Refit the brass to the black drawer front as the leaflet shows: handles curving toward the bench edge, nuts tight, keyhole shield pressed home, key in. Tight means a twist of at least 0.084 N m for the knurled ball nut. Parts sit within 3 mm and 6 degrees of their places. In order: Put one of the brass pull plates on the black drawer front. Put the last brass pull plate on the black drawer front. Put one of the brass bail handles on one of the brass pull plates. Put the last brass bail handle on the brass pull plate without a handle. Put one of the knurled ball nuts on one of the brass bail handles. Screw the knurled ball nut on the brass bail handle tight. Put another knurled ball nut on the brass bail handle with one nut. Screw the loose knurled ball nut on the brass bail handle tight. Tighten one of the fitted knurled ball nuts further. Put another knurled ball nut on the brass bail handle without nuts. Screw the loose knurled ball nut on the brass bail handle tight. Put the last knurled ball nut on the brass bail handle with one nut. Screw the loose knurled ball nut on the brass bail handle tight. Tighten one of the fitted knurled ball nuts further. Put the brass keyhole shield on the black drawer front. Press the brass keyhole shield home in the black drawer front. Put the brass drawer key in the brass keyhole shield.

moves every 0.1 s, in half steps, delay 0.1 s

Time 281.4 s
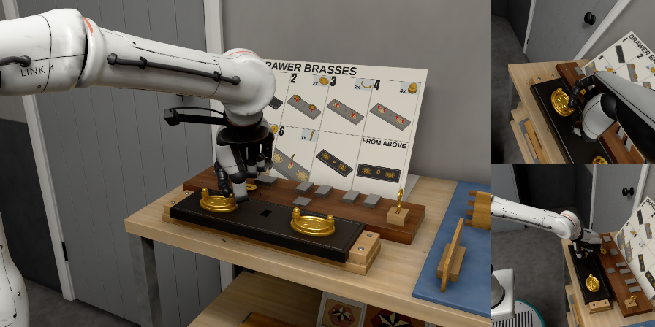C522 R493603459501600500497500600000t515554656i533577657m509563602r486558591l469557582e431520352

Rt508503497i495497497
Rt508504497i495497497
Rt508504497
Ri499496498
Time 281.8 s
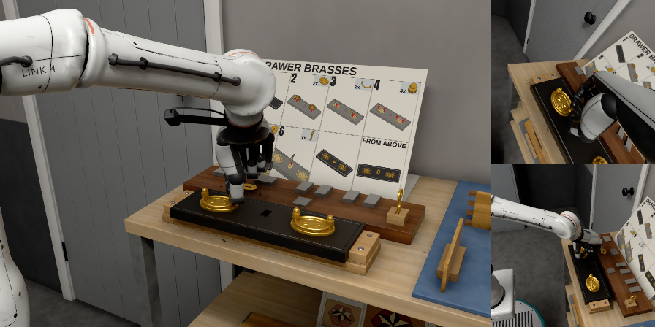C522 R493604459501600500497500600000t523552655i526579656m509563602r486558591l469557582e431520352

Rt503499500i499501500
Rt501496500i499504500
Rt501495500i500505500
Rt496497500i503503500
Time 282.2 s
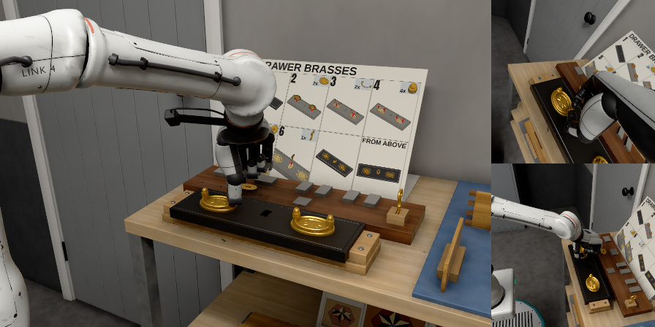C522 R493604459501600500497500600003t525548655i526583656m509563602r486558591l469557582e431520352

Rt490501500i508499500
Rt487505500i511495500
Rt489507500i509494500
Rt496507500i504494500
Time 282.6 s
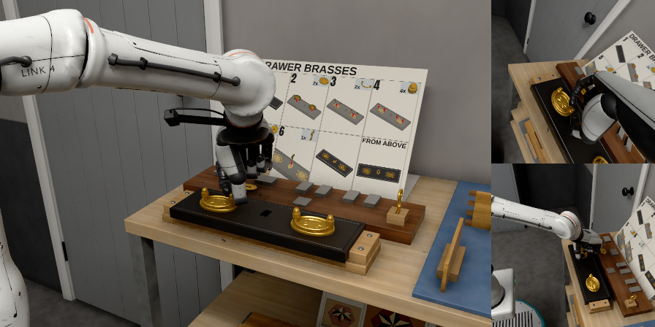C522 R493604459501600500497500600000t512552655i538579657m509563602r486558591l469557582e431520352

Rt502506499i499494499
Rt506506499i496494498
Rt506504499i496496498
Rt505503499
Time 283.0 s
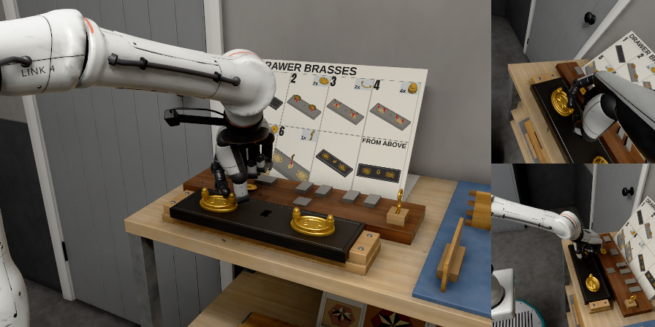C522 R493604459501600500497500600000t513557655i536575657m509563602r486558591l469557582e431520352

Rt506502499i496497498
Rt507502498i496498497
Rt508502498i495498497
Rt508503497i495497497
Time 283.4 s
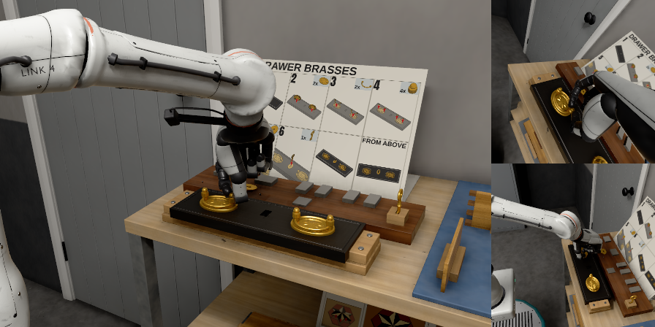C522 R493604459501600500497500600000t516553656i533578657m509563602r486558591l469557582e431520352

Rt508503497i495496497
Rt508504497i496496497
Rt507505498i498496498
Rt504500500i499501500
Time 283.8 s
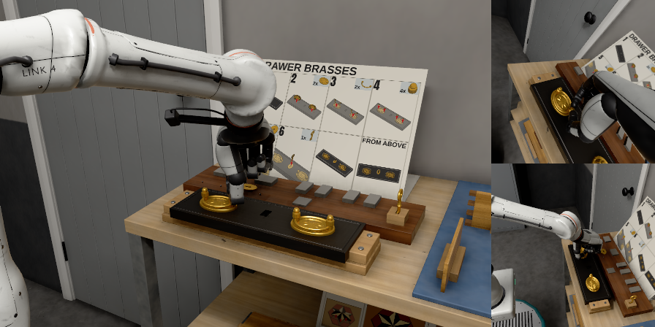C522 R493604459501600500497500600000t523552655i526579657m509563602r486558591l469557582e431520352

Rt503497500i500503500
Rt502495500i499505500
Rt498496500i501504500
Rt492499500i506501500
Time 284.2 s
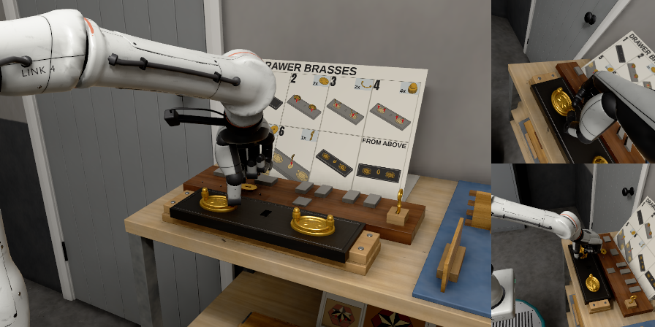C522 R493604459501600500497500600004t525547655i526584657m509563602r486558591l469557582e431520352

Rt488504500i511497500
Rt488507500i511494500
Rt493507499i506494499
Rt499506499i500494499
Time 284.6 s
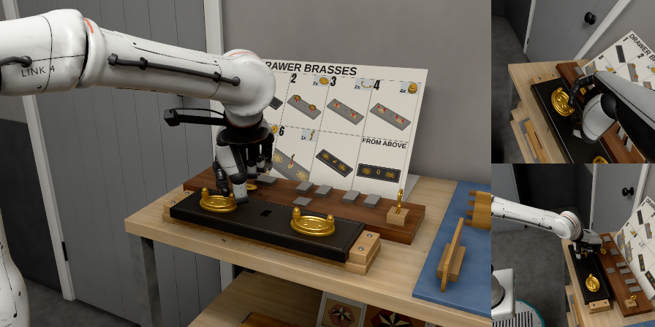C522 R493604459501600500497500600000t511553655i539578657m509563602r486558591l469557582e431520352

Rt504506499i496494498
Rt505506499i495494498
Rt505503500i497497499
Rt506502499i497497498
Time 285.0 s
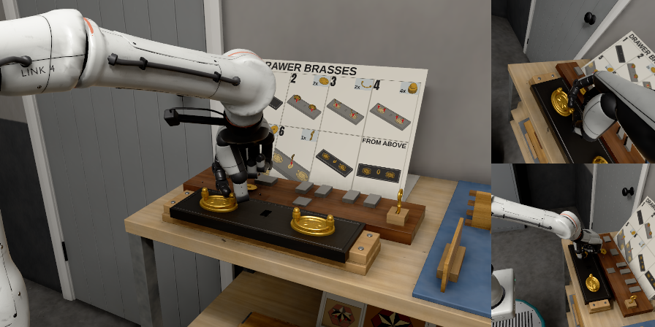C522 R493603459501600500497500600000t512557655i536575657m509563602r486558591l469557582e431520352

Rt507502499i497497498
Rt508501498i496498497
Rt508502498i495498497
Rt509502498i494497497
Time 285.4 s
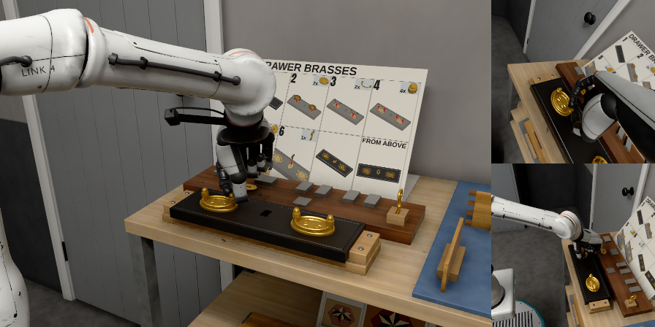C522 R493604459501600500497500600000t517553655i532578657m509563602r486558591l469557582e431520352

Rt508504498i495496498
Rt507504498
Rt506505498i499496498
Rt504498499i499502499
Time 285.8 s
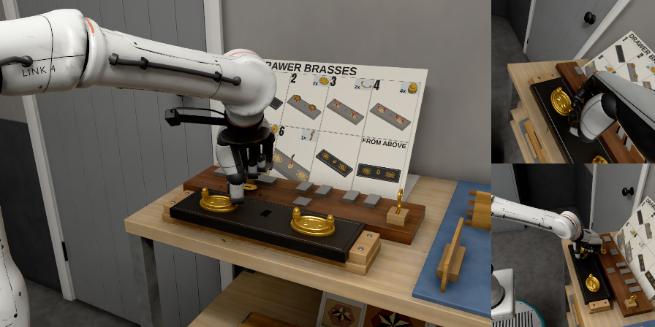C522 R494604459501600500497500600000t523552656i526579657m509563602r486558591l469557582e431520352

Rt503495499i499505499
Rt501495500
Rt495497500i504503500
Rt489502500i509498500
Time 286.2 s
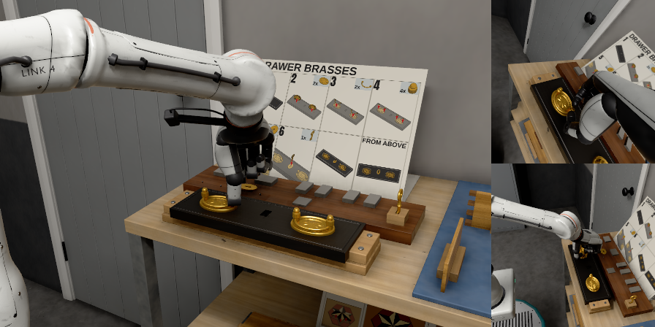C522 R493604459501600500497500600005t524547655i527584656m509563602r486558591l469557582e431520352

Rt487506500i512495500
Rt490507500i508494500
Rt497506500i503494500
Rt503506499i498494499
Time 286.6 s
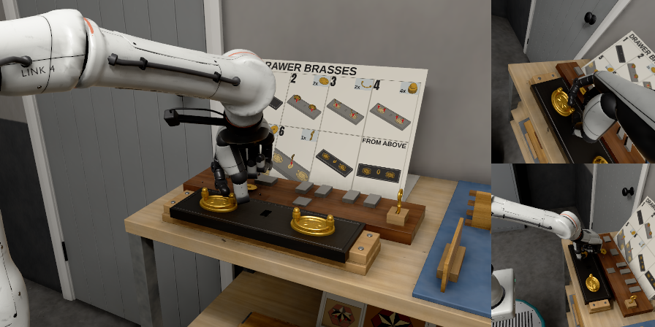C522 R493604459501600500497500600000t511554655i539577656m509563602r486558591l469557582e431520352

Rt505506499i495493499
Rt505504500i496496499
Rt505503499
Rt506502498i497497497
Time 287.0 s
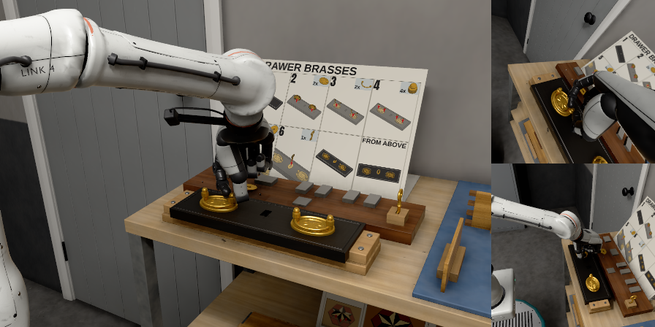C522 R493603459501600500497500600000t513556655i536575657m509563602r486558591l469557582e431520352

Rt507502498i496498497
Rt508502498i495498497
Rt509502498i495497497
Rt509503498i495496497
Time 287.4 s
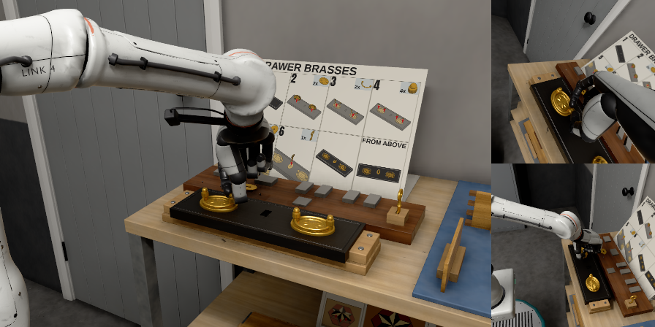C522 R493604459501600500497500600000t518553655i531579657m509563602r486558591l469557582e431520352

Rt508504497i496496497
hold
Rt504499499i499501499
Rt503497500i500504500
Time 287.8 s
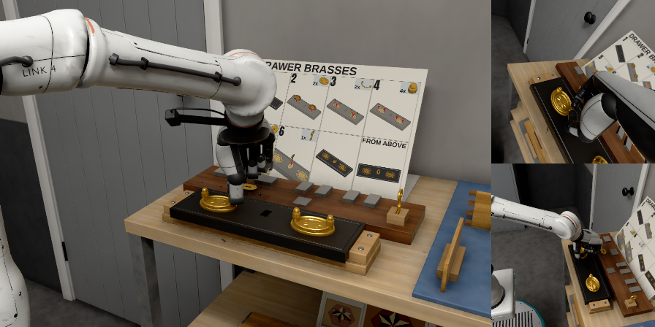C522 R494604459501600500497500600000t524551655i526579657m509563602r486558591l469557582e431520352

Rt502495500i500505500
Rt497496500i502504500
Rt491500500i507500500
Rt487504500i511496500
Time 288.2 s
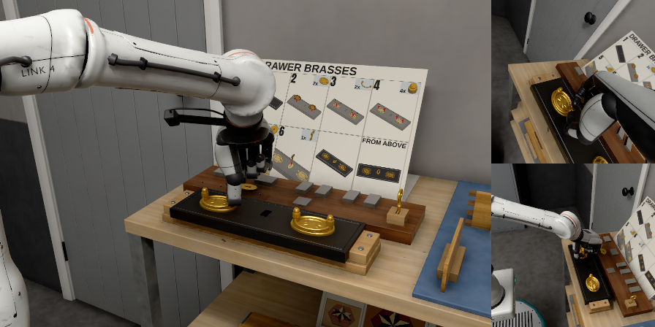C522 R493604459501600500497500600005t522547655i529584657m509563602r486558591l469557582e431520352

Rt488507500i510494500
Rt494507500i504494500
Rt501506499i499494499
Rt505506499i496493498
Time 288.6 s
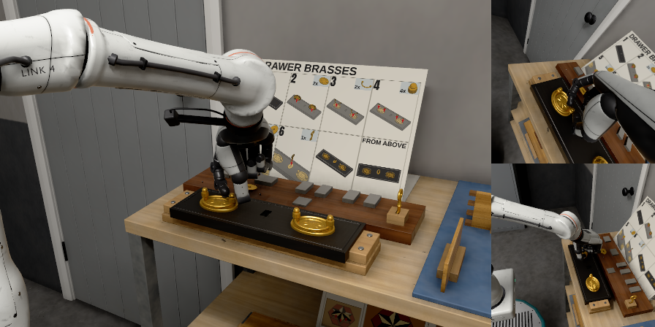C522 R493604459501600500497500600000t511555655i538576656m509563602r486558591l469557582e431520352

Rt506506499i496494498
Rt505503500i497497499
Rt506502499i497497498
Rt507502498i496498497
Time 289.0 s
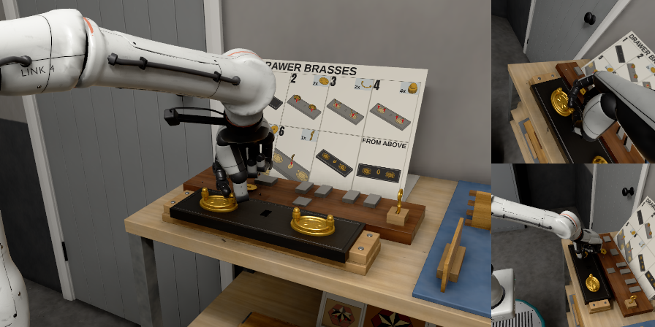C522 R493603459501600500497500600000t513556655i536576657m509563602r486558591l469557582e431520352

Rt507501498i495498497
Rt509502498i495498497
Rt509502498i495497497
Rt509503498i496496498
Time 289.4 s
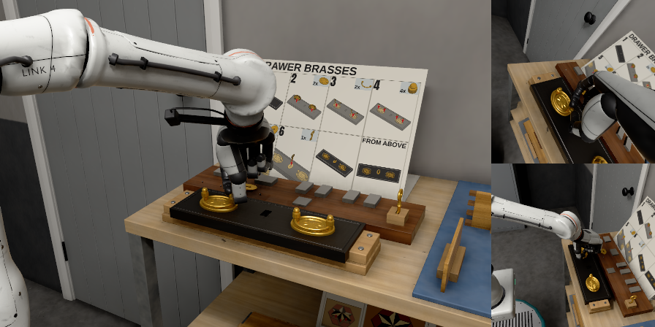C522 R494604459501600500497500600000t520553655i529579657m509563602r486558591l469557582e431520352

Rt507504498
Ri499496498
Rt503502498i500498498
Rt502498499i499503499
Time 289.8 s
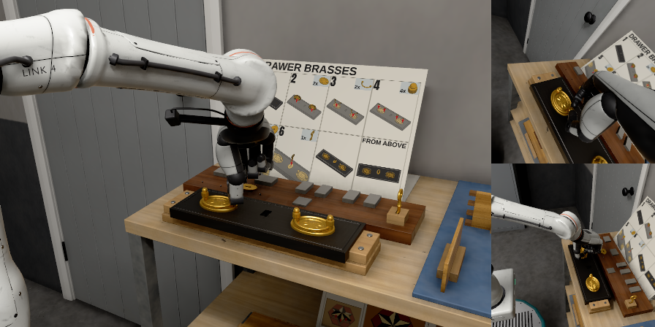C522 R494604459501600500497500600000t524552655i526579657m509563602r486558591l469557582e431520352

Rt502495500i499505500
hold
Rt500497500
Rt499499500i500501500
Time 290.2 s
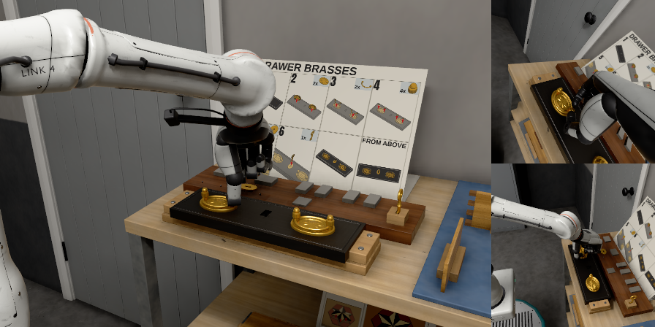C522 R493604459501600500497500600005t525547655i525584657m509563602r486558591l469557582e431520352

Ri501501500
Rt500501500i499500500
Rt500501500i500501500m500500502r500499501l500499501
Ri499501500m499500503r500499502l500499502
Rt499500500i500501500r500499502
Rt499501500m500499502r500500502l501499502
R500502497500502500500r500500501
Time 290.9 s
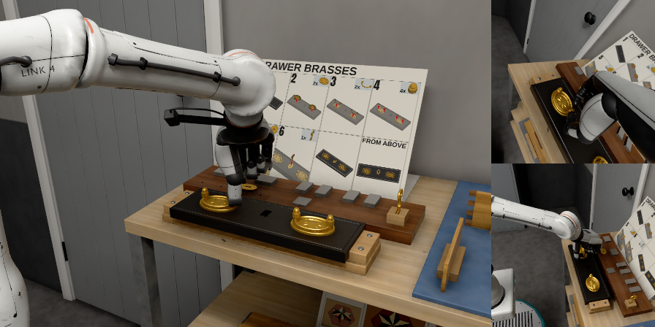C522 R493604459501600500497500600005t524548655i525586657m509562605r486557593l469556584e431520352

Ri500499500
hold
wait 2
Rt500503500i500497500
Rt500505500i500495500
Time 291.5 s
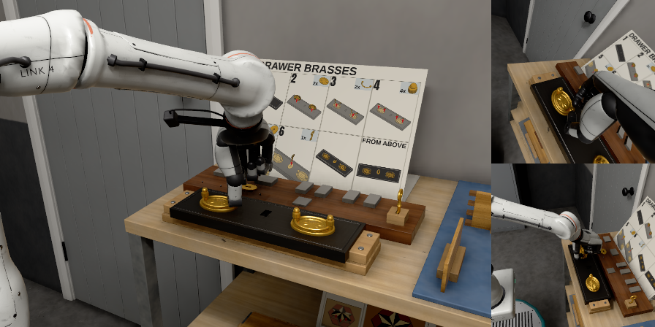C522 R493604459501600500498500600003t524549655i525584657m509561605r486557594l470555585e430520352

Ri500495500
Rt500499500i501494500
Rt500500499i500499499
Rt501502498i501497498m500500499r500500499l500500499
Rt501504498i501497497m500499495r500500496l501500496
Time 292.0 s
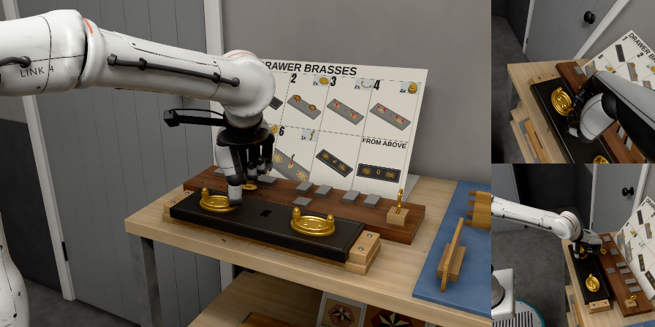C522 R493604459501600500498500600000t524551654i526580657m509561605r486557594l470555584e430520352

hold
Rm500500495r500500496l501501496
Rt500504499i500497499m500500495r500500496l501501496
Rr500500496
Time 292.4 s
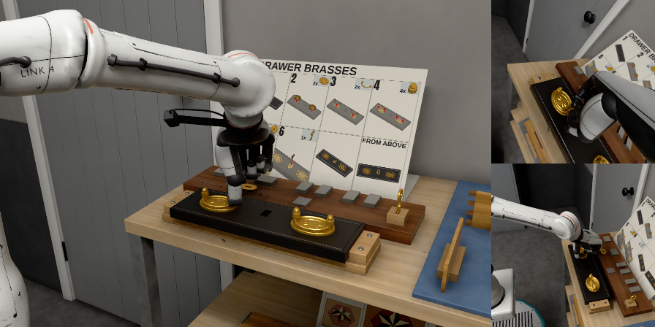C522 R493604459501600500498500600000t524551654i526580656m509561598r486557588l470556579e430520352

Rm500500496r500501496l500501497
hold
Rm500501497r499501497l500501498
hold
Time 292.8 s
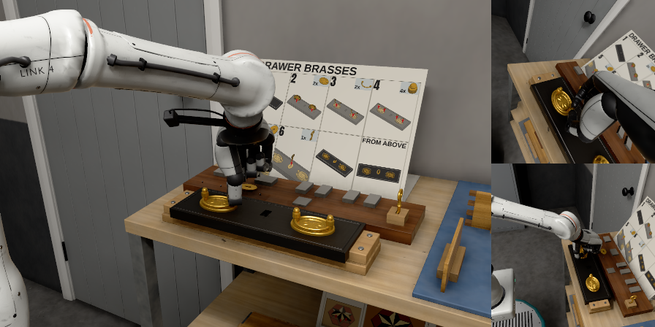C522 R493604459501600500498500600000t524552655i526580656m509562593r486558583l470558575e430520352

Rm500502498r499502498l500501498
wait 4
Rt500501499i500499499m500500502r500500502l500500501
Rt500496500i501504500m500500503r500499503l500499503
Rt498495500m500500504r500499504
Rt494497500i506503500m500500504r500499503l501499503
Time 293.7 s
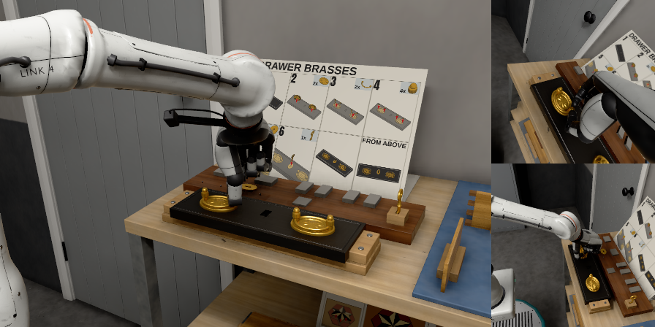C522 R493604459501600500498500600003t524549655i527583656m509563595r486558585l469558577e430520352

Rt489502500i509498500m500500503r500500503
Rt489506500i511494500m500500503l501500502
Rt492507500i506494500r500500502
Rt499507500i501494500m500500502r500500502l500500502
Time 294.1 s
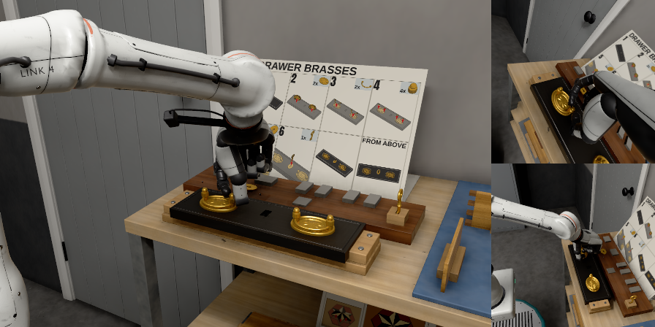C522 R493604459501600500498500600000t511553655i539578656m509563599r486558588l469557579e430520352

Rt504506500i497494499
Rt506506499i496494498m500500501
Rt505503499i496497498m500500501r500500501
Rt505502499i496497498
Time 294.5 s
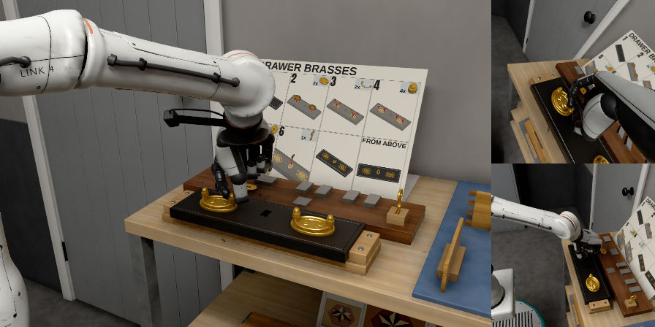C522 R493604459501600500498500600000t513557655i536575657m509563600r486558590l469557581e430520352

Rt506502499i496497498m500500501l501500501
Rt507502498i496497497
Rt508502498i495497497r500500501
Rt509502497i495497497
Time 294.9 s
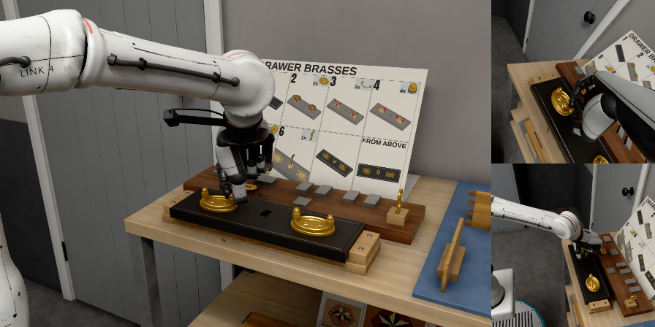C522 R493604459501600500498500600000t516554656i532579657m509563601r486558591l470557582e430520352

Rt508503497i495496497
Rt507504497m500500501
Rt506504498i499496498
Rt503499500i499501500
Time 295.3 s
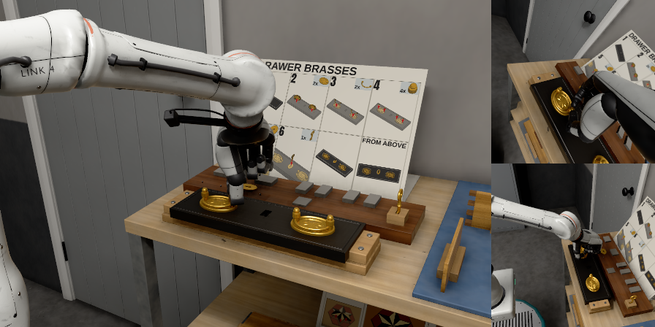C522 R493604459501600500498500600000t523552655i526580657m509563602r486558591l470557582e430520352

Rt502496500i499504500
Rt501495500i499505499
Rt496497500i503503500
Rt491501500i509499500
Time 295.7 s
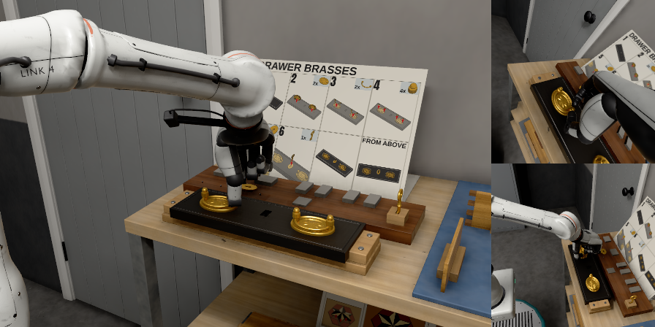C522 R493604459501600500498500600004t524548655i526584656m509563602r486558591l470557582e430520352

Rt487505500i512495500
Rt489507500i509494500
Rt495507500i503494500
Rt502506499i498494499
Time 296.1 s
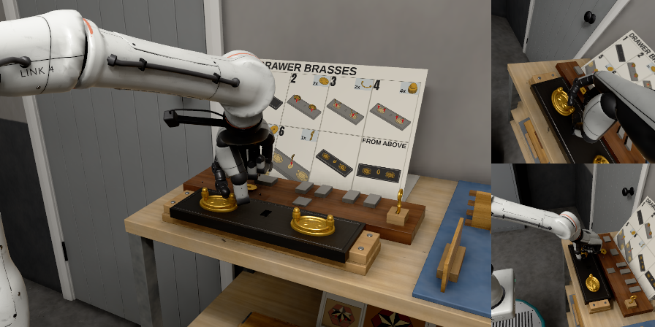C522 R493604459501600500498500600000t510555655i539578657m509563602r486558591l470557582e430520352

Rt506506499i496494498
Rt506504499i496496498
hold
Rt506502499i497497498
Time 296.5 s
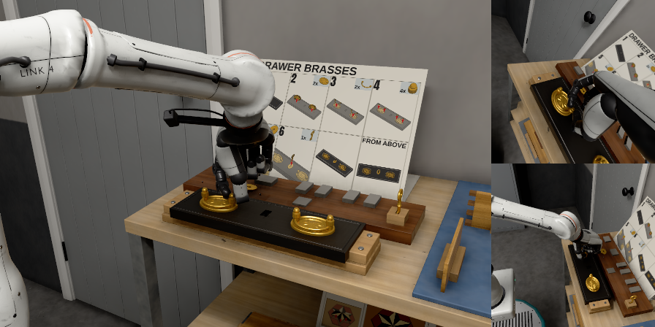C522 R493604459501600500498500600000t513557655i536576657m509563602r486558591l470557582e430520352

Rt507501499i496497498
Rt508501498i495498497
Rt509502498i495497497
Rt509503498i495497497
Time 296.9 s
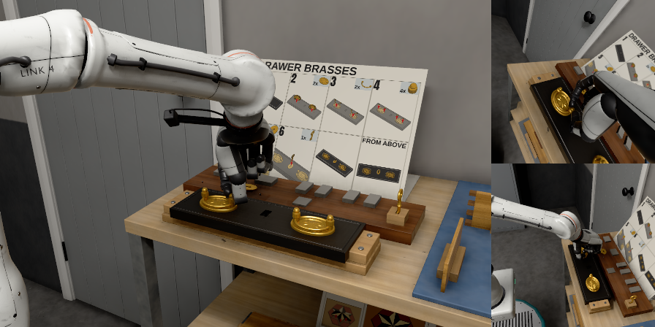C522 R493604459501600500498500600000t518553655i531579657m509563602r486558591l470557582e430520352

Rt508504497i496496497
hold
Rt504499500i499500500
Rt503497500i499503500
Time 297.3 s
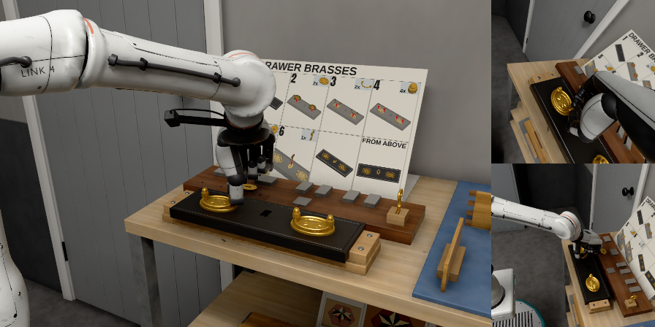C522 R494604459501600500498500600000t523552655i526580657m509563602r486558591l470557582e431520352

Rt502495500i499505500
Rt498496500i501504499
Rt492499500i506501500
Rt488504500i511496500
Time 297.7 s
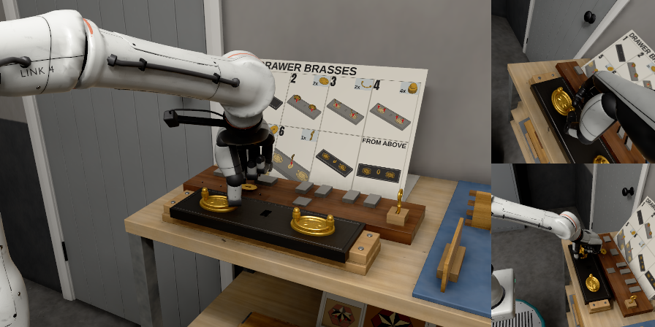C522 R493604459501600500498500600005t522548655i528584656m509563602r486558591l470557582e430520352

Rt488507500i511493500
Rt493507500i506494500
Rt499506499i500494499
Rt504506499i496494498
